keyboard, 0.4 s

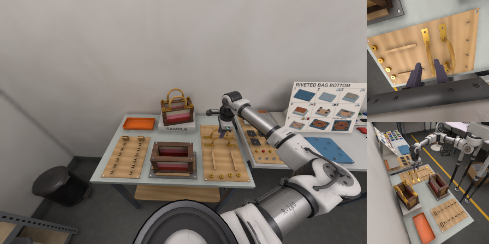R 206 538 460, 0 100 1, 3 -1 100, 30. Base. Camera 658, 0 70 72, 100 0 0

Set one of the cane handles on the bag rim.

> d2 f20 w5
